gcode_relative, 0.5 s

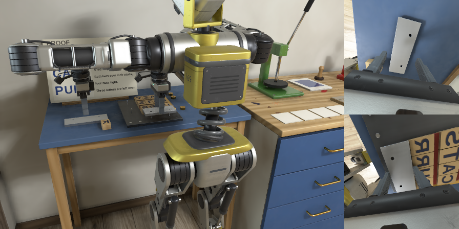R 241 91 50, 0 0 -100, 100 0 0, 57. L 299 390 60, 0 0 -100, 100 3 0, 74. Base. Camera -779 378 490, 87 -29 -41, -32 -95 1

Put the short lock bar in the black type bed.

T1 G91 G1 X0.0 Y0.2 Z-1.7 A0.0 B0.0 C0.0 S72.5
